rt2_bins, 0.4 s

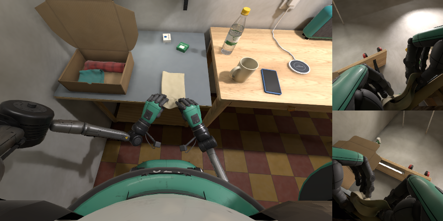R 434 -58 18, 81 42 -41, 36 19 91, 0, tips 15 37 125, 20 51 126, 4 52 126, -12 47 122, -28 49 110. L 447 4 15, 76 -51 -41, -33 24 -91, 30, tips 16 -15 125, 21 -58 124, 4 -61 124, -13 -60 122, -28 -62 109. Base. Head 0 55. Camera 130 0 543, 45 0 -89, 0 -100 0

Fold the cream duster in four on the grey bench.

0 128 128 128 128 128 128 255 128 128 128 128 128 128 128 128 128 128 128 128 128 128 128 125 129 128 127 128 128 202 127 132 129 128 127 129 128 128 128 128 130 128 128 130 128 128 128 128 128 128
